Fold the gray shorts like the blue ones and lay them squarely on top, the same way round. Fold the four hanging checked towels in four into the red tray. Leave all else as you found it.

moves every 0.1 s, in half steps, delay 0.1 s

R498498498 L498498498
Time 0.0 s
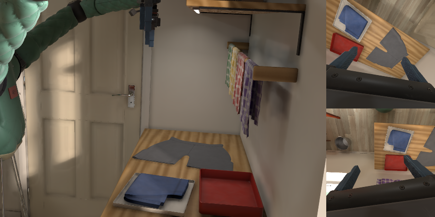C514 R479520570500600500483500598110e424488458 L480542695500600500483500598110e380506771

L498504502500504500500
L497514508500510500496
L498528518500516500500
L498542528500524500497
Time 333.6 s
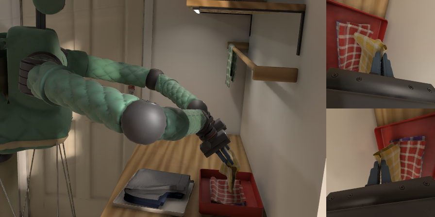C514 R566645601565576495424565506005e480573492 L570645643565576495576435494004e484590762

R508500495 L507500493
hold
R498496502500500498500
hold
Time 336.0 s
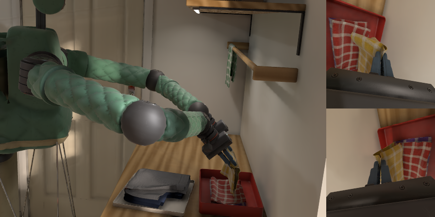C514 R568645600567574494426567507005e480573492 L572646642566575494574433493004e485591761

R506498501500500498500 L506498501500500498500
R516498501500500496500 L516498501500500496500
R528500500499500494500 L528500500499500494500
R536504497499500492500 L536502497497500492500
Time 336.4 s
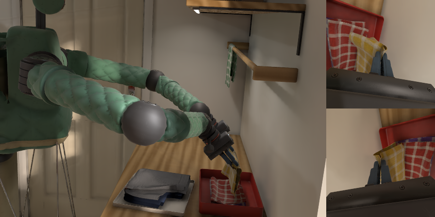C514 R571646600568573494427568506005e480574492 L574646642568573494573432493004e485591760

R540506497499500490500 L538506497497500490500e508508477
R538508499499500490500 L536508497499500488500e508512475
R534510499499500490500 L536510499499500490500
R532512499499500490500e518510521 L534514499499500492500
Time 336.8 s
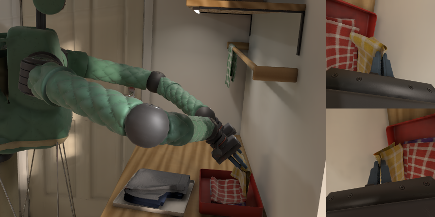C514 R580648599573569493432573506005e482576494 L583648641573568493568427494004e486592757

R528512498499500492500 L526514500499500492500
R520516500499500492500 L518518498499500492500
R508520499 L508520499
R500522502 L500522500
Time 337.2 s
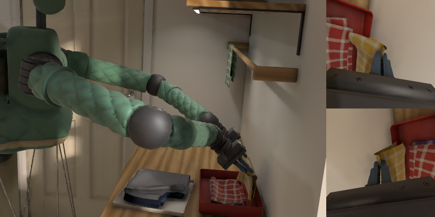C514 R585652598576564493436577506005e484578497 L589652640576565493564424494004e486595754

R494522503 L494522503
R492520503 L492520503
R486514503500500504500 L486514503500500502500
R476510504501500508500 L476510504501500508500
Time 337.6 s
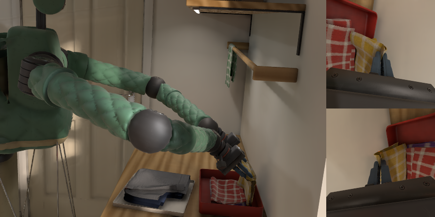C514 R585657598576564493436577506005e484580497 L588657640576565493564424494004e485599754

R466508505501500510500 L466508505501500510500
R460508505501500510500 L462508503501500510500e500500500
R460510503501500510500 L462512503501500510500
R464514503501500512500 L464514505501500512500
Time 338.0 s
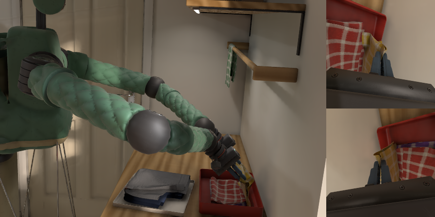C514 R578660599571570494431572506005e483581496 L582660641571570493570428494004e485599755

R466520503501500512500e507500507 L466520505501500512500
R468524505501500512500 L466522505501500512500
R468524505501500512500 L466524505501500512500
R468524505501500512500 L468526505501500512500
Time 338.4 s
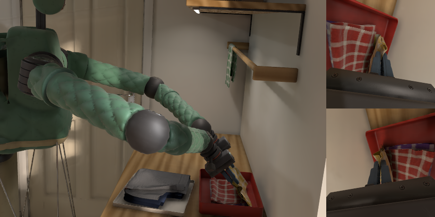C514 R571665600565576494425565507005e483580496 L575665642565576494575435493004e484600757

R468524503501500512500 L468526505501500512500
R470526503501500512500 L470526505501500512500
R470524503501500512500 L472524502501500512500
R472524504499500510500 L472524502501500510500
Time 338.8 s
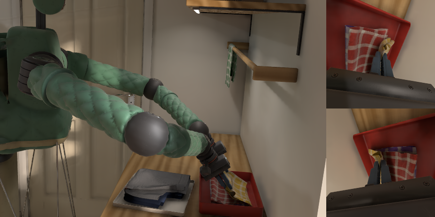C514 R565671600558581495419559508005e482582496 L569671642558581494581442493004e483602758

R474522504501500510500 L472522502501500510500e501506492
R474520504501500510500 L474522504501500510500
R476516502501500508500 L476516502501500508500
R478512504501500506500 L478510502501500506500
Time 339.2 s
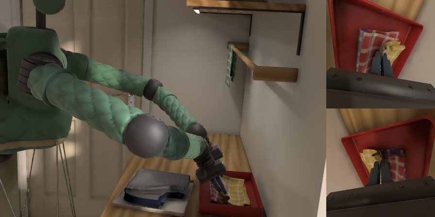C514 R560676601552585495415552508005e482584496 L564676643552585495585448492004e482603758

R480508504500500504500 L480506504
R482504504 L484506503500500502500
R486502501500500502500 L488504503500500502500
R492500501 L490500503
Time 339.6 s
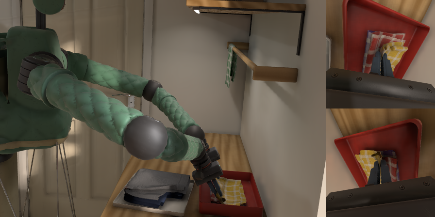C514 R557678601550586496414550508005e482585496 L560678643550586495586450492004e482604759

hold
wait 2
R498494502500500500512 L498496500500500500514
R498492502500500500516 L500494500500500500517
R496488500 L498488500
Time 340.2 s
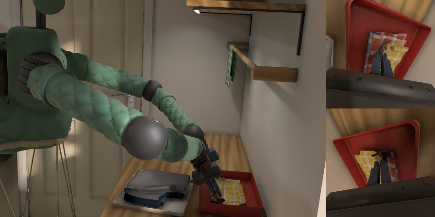C514 R556678601550587496414550508005e481585495 L560679643550587495586450492004e482605759

R494484501 L494484503
R488476503e506490505 L488476503
R484470503 L482468504
R478462504 L476460504
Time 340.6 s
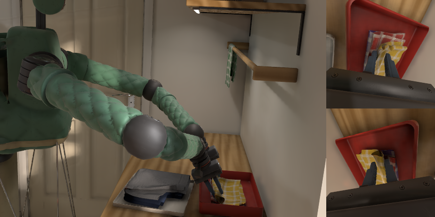C514 R555676601550587496414550508021e481583495 L559676643550587495586450492021e482603760

R474460504498500500503 L476458504500500500503
R478462506 L480464506
R487470507500500498500 L487472507500500500505
R489468509 L489470511
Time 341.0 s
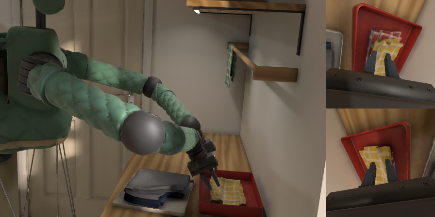C514 R551668602550587495414550508024e480580493 L555668644550587495586450492024e481600763

R487460511500500498505 L487460515500500498503
R485456511 L485454517e498478518
R485456511 L485454517e499478514
R487462509 L487462513500500498500e499484510
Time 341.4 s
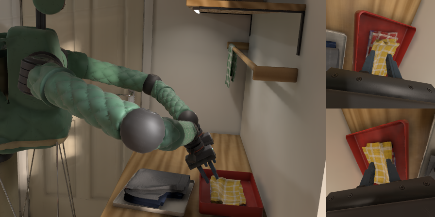C514 R549661603551586496414551508029e479578492 L553662647550586495586449492029e480597767

R491474507 L491476509
R494486505 L495486506
R498492504500500498500
R498496502
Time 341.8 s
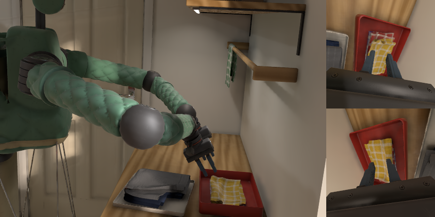C514 R547656605551586496414551508029e479576492 L551656648551586495585449492029e480593769

L498496500
hold
hold
R502504498501500506500
R510512495501500512500
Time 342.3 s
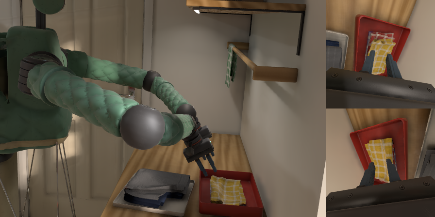C514 R547656605552586495415552508029e479576492 L551656648551586495585449492029e480593769

R517520490502500518500
R521528486502500524500e515496515
R521532486502500528500
R521532486503500530503
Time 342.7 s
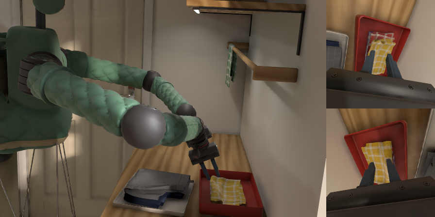C514 R551661603540592497409540508029e480576493 L551656648551586495585449492029e480593769

R517534486503500532500
R515532489503500532500
R511530493503500532500
R507528493503500530500
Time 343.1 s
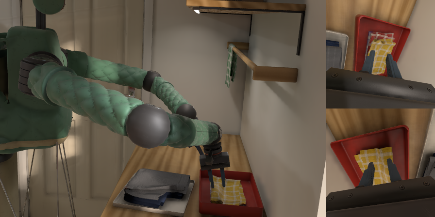C514 R555668599518598499402518509032e483577496 L551656648551586495585449492029e480593769

R506528495502500522500
R506530495501500516500
R506528497
R504526498
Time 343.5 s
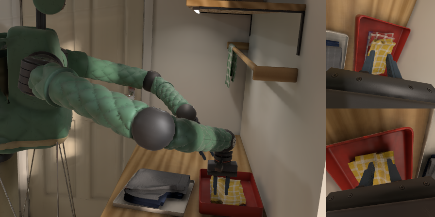C514 R557675598501600500400501509032e486580500 L551656648551586495585449492029e480593769

R502522500
R500518500e514510519
R498516502
R498514502
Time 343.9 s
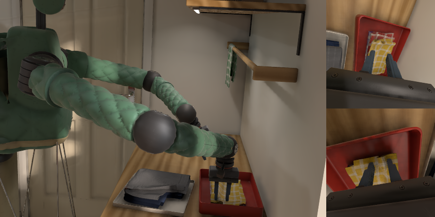C514 R558681598500600500400500509032e487582501 L551656648551586495585449492029e480593769

R498512500
R498508500
hold
R498500502
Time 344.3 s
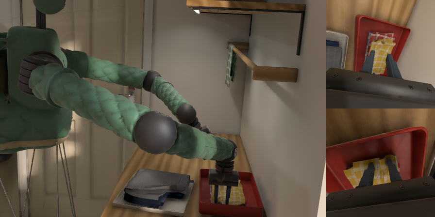C514 R558684598500600500400500509032e488583502 L551656648551586495585449492029e480593769

hold
hold
hold
R498498500500500502500
R498500500501500506500
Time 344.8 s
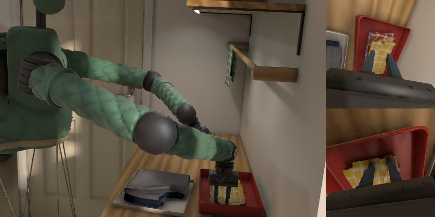C514 R558685598500600500400500509032e488583502 L551656648551586495585449492029e480593769

R498502500501500506500
R498502502501500506500
hold
hold
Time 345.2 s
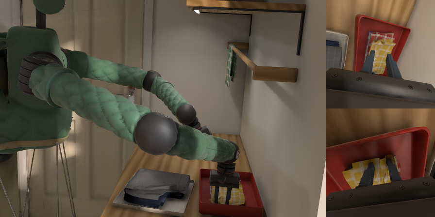C514 R559685598496600501400496509032e488584503 L551656648551586495585449492029e480593769

hold
R498500500498500498504
R500500500498500498508
R502498502500500500500
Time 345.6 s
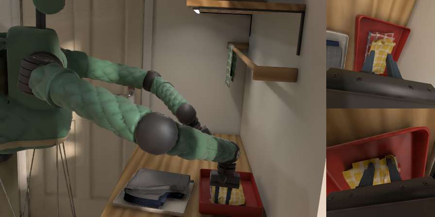C514 R559685597496600500401496509032e489584503 L551656648551586495585449492029e480593769

R502498502500500500505
R502500502
R502498502500500500504
R502498502
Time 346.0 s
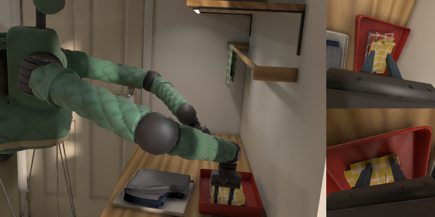C514 R560685597496600501401496509048e489584504 L551656648551586495585449492029e480593769

R502500502500500500504
R502500502
R502498502500500500504
R502498502
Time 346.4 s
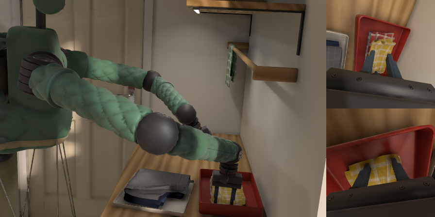C514 R561685597495600501401495509055e489584504 L551656648551586495585449492029e480593769

R502498502
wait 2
R498500500
hold
R498498500
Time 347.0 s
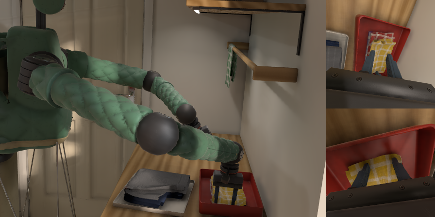C514 R561685597495600501401495509055e489584505 L551656648551586495585449492029e480593769

R498494500498500498500
R498492502
R498484502500500496500
R498476502500500496500
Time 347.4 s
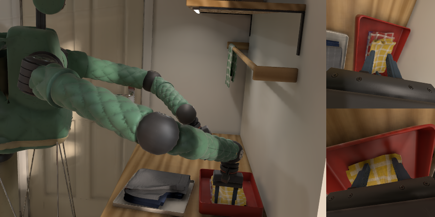C514 R562685597496600500401496509055e489584505 L551656648551586495585449492029e480593769

R498470500499500494500
R498466502499500494497
R496462504499500486500e502488500
R497458508498500480493e500484496
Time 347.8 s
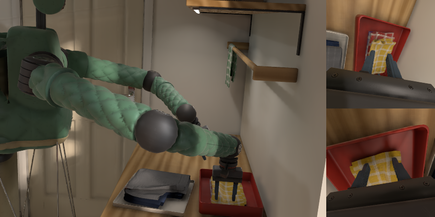C514 R562679598501600500400501509055e488582503 L551656648551586495585449492029e480593769

R489452515498500474500e497484494
R484450523498500474497
R477448530498500474500
R477450530498500476500
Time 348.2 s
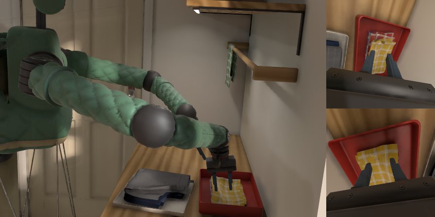C514 R560670601519598499402519509045e486577499 L551656648551586495585449492029e480593769

R480456528498500480500
R484470521499500488500
R489484511499500494500
R494492505
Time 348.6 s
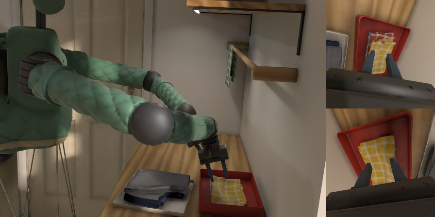C514 R556662606531595498405531509045e485576498 L551656649551586495585449492029e480593769

hold
hold
R495488510498500496500 L495490514500500498500
R490478523499498494497 L494480529499500494503
R483466540499498490500 L494470545499498492500
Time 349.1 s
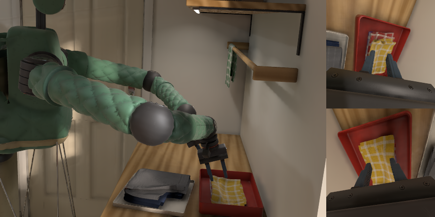C514 R556661606532595497406532509045e485575498 L551656649551586495585448492029e480593770

R480456550499498486500e522494524 L493464555499498490504
R479448558498496482500e527488530 L494458565499496488500
R479446562498496480500e529490534 L492454571499496488500
R477446562500498480500e529494538 L492452571499496488500
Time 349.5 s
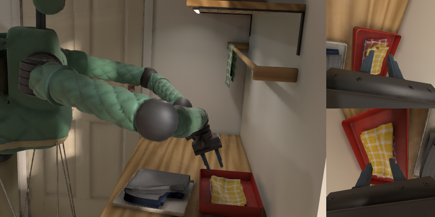C514 R553653616541591498409541506042e489573502 L550649660558582496581442494033e474590780

R479446564500498480500e532496541 L494454571501496486500
R481446564498496480500e534494545 L496454571501498486500
R482446566498496480500e537494551 L496454571499498486504
R484444568498496480500e537492553 L496452573499496488500
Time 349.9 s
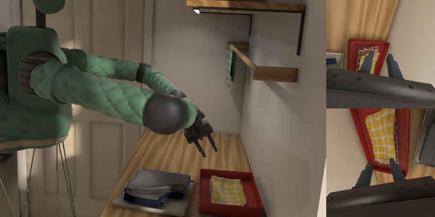C514 R549643629554584498416554504042e495571509 L549639675565576497576435496033e466585793

R486446567498496480500e537492557 L496452573499496488505
R490446565500498482500e537486559 L496452571499496486500
R490448567500498482497 L496456575501496486500e452490548
R492446567498496480497 L500454572501496486500e454480544
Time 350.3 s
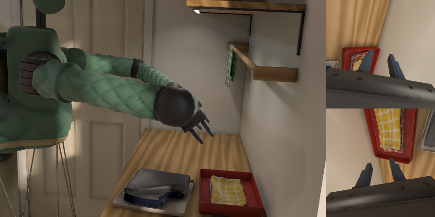C514 R546632643565576499424565502042e502568520 L549630690572569498569428498038e456582805

R496444569498496480497 L502448572499496486500
R496456567498496480500 L500458570499498488500
R502450566500496480500 L504452570501498488503
R506448566500496482500 L506452570501496486500
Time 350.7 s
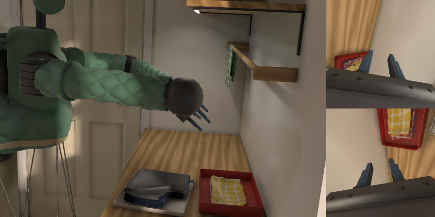C514 R545621657575566500434575499039e509564533 L550621705578562500562422500038e444578815

R506450564501496484500 L506454568501494486500
R506450566503496486500 L506454570501494486500e458484528
R506452570503494486503 L506452570501494486500e458486526
R506454568501494486500 L506452570503494488500e460492524
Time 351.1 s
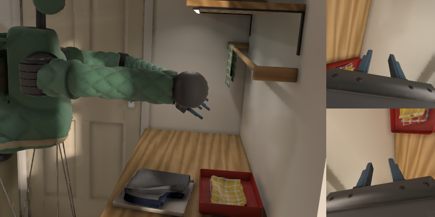C514 R547611672582557503443582498039e513560546 L551612721584554503554416502041e433575823

R506454568501494486500 L506454570503494488500e462494521
R506454570503494486500 L506454570501494486500e460492522
R506452572503494484500 L506452572501494486500
R506454570503494486500 L506454570503494488500
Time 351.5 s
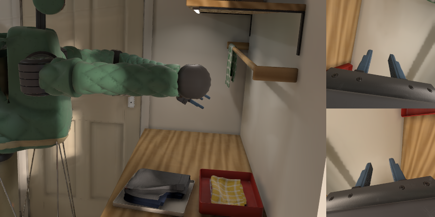C514 R549602687587548507452588497042e517556560 L553602736589546507546411503041e423572829

R506454572503494486500e510486567 L506454570503494488503
R506452570501494486500e506480572 L506452570501494486500
R504452572501494484500e506484570 L506450572501492486500
R504456570503494486500e504492568 L504456570503494486500
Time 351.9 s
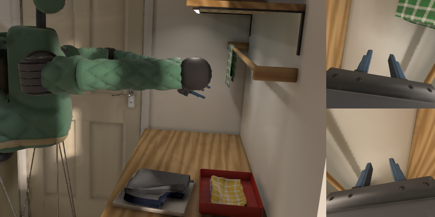C514 R551593703592539511462592496042e519551574 L555593752592537511537407504042e413570833

R506452570503496486500e502484568 L506450568503494486500
R504456568503496486500e500486568 L504456568501494488500
R504452570503494486500e498488568 L506450568501494488500
R504452570501494486500e496486571 L506450570503494486500
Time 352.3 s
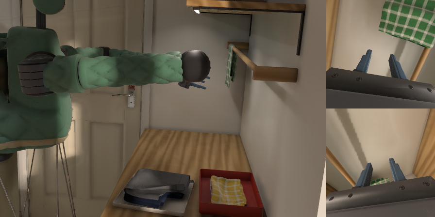C514 R552584718595529515471596496042e519547587 L556584767594529516528404505044e405569836

R506452570501494486500e496492567 L506454568503494486500
R506452570503494488500e494490567 L506452568503494488500
R508454568503496490500e492492569 L508452566501494490500
R510454565503498492500e490492569 L510452563501494492500
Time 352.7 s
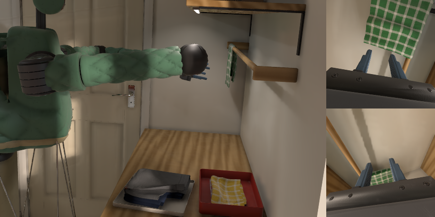C514 R554575734596520519481598496042e518543600 L558575783596519520519402504044e398567838

R512452565501496492500 L512452565503494492500
R514450565501496490500 L514452567503494492500
R516452565503496490500 L517452563503496492500
R520452567503496490500e484496570 L520450565503496490500
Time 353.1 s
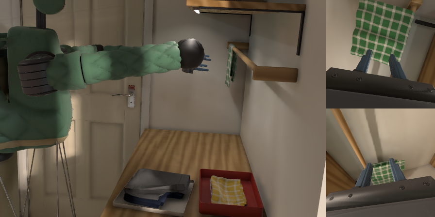C514 R557565748597513521487599496042e516539612 L561566797596514524513401503044e395566839

R520452565503496492500e482494570 L520450565503494490500
R520452565503498492500e480498572 L521452562503494492500
R519452563501498492500e478498570 L521452560503494492500
R521456558501496490500 L521454556501496492500
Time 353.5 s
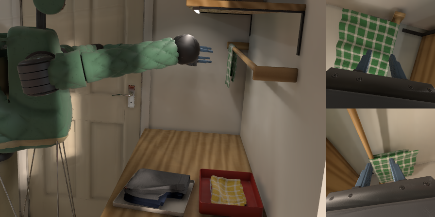C514 R562556763597507523493600499042e512537624 L566556811596507528507400502044e395565839

R519458553503496492500 L518458551501496492500
R514468541501498494500 L513464539501496494500e520496496
R508476525502498496500 L508474527502496496500
R503486512 L503482512
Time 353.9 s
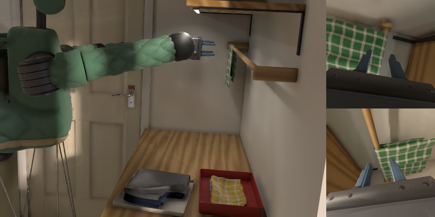C514 R566548775597501525499600499042e508535634 L571549823595502531501400501044e397564838

hold
hold
hold
hold
